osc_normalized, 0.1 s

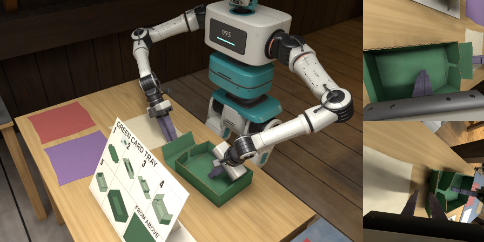R 430 10 40, -3 58 -81, -4 81 58, 35. L 418 247 16, 3 -50 -86, 4 -86 50, 0. Base. Camera 1053 871 920, -50 -64 -59, -79 62 0

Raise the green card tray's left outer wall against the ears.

[-0.003, 0.051, 0.020, 0.113, 0.008, 0.002, 0.44, 0.000, 0.000, 0.000, 0.000, 0.000, 0.000, 1.00, 0.000, 0.000, 0.000]
